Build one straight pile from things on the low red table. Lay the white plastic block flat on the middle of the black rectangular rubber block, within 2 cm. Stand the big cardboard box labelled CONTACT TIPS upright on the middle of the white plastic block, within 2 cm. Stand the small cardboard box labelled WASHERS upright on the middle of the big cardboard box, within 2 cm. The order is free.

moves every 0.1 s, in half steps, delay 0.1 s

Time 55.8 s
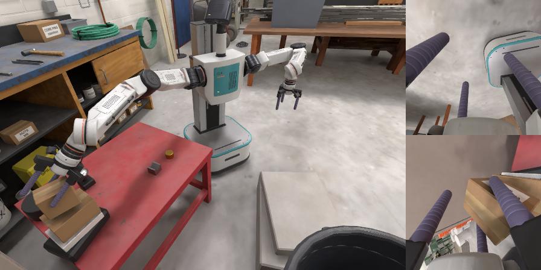C538 R365637349442561447464539585082e430597478 L630677549500600500411500454116e669614639

hold
R504488507
hold
hold
hold
R502500506
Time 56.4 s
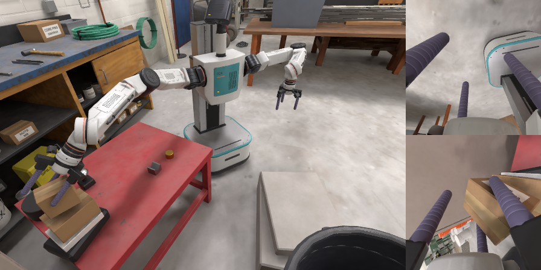C538 R365636350442561447464539585082e430595479 L630677549500600500411500454116e669613639

R504508505
R502510506
R502508506
R504508507
R504510505500500500533
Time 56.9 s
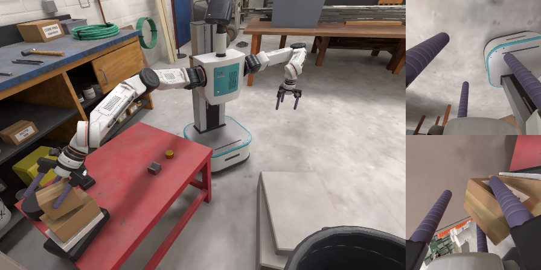C538 R365640350442561447464539585082e429595479 L630677549500600500411500454116e669613639

R502504506
R502498506
hold
hold
hold
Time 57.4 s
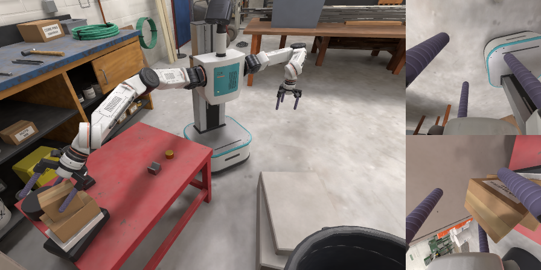C538 R366641350442561447464539585116e429595479 L630677549500600500411500454116e669613639

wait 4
R501498502
hold
hold
R501496502
hold
R503494503
